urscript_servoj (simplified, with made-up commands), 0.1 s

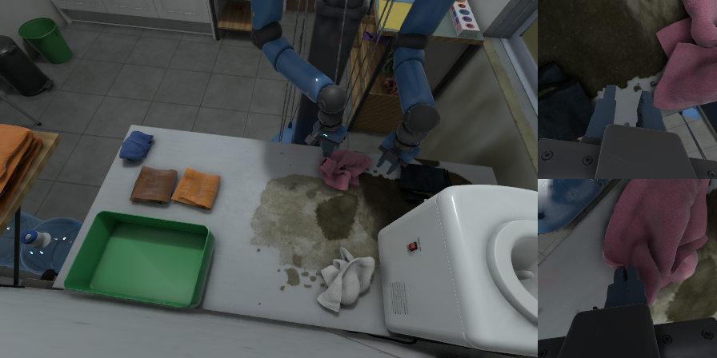R joints -43 -9 104 4 -84 -109, 322 27 823, 10 18 -98, 46 86 20, 3. L joints -2 -14 111 -2 -96 -37, 358 217 839, 3 4 -100, -62 -79 -5, 28. Torso joints 753. Base. Camera 824 -121 1540, -45 -5 -89, -15 99 2
right: servoj([-0.7458, -0.1576, 1.8101, 0.0655, -1.4584, -1.9045])
right: rq_move(248)
left: servoj([-0.0267, -0.2367, 1.9436, -0.0399, -1.6734, -0.6431])
left: rq_move(179)
set_torso([0.753])
set_base([0.000, 0.000, 0.0000])

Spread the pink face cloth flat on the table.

right: servoj([-0.6900, -0.1591, 1.8578, 0.0745, -1.5093, -1.9571])
right: rq_move(255)
left: servoj([-0.0288, -0.2448, 1.9619, -0.0347, -1.6787, -0.7803])
set_base([0.000, 0.000, 0.0001])
